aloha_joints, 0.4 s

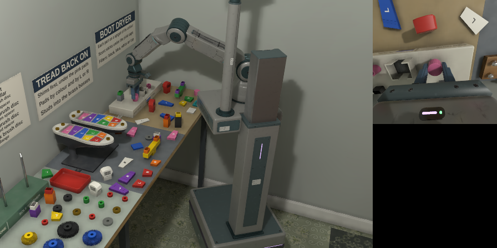R joints -71 60 -23 79 28 47 165, 393 513 83, 0 0 -100, -81 59 0, 35. Torso joints 586. Base. Camera -1683 783 1174, 82 -23 -52, -25 -97 3
[-1.241, 1.040, -0.409, 1.374, 0.487, 0.822, 2.881, 0.32, 0.586, 0.000, 0.000, 0.000]

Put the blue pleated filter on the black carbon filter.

[-1.245, 1.035, -0.414, 1.378, 0.489, 0.825, 2.894, 0.44, 0.586, 0.000, 0.000, 0.000]
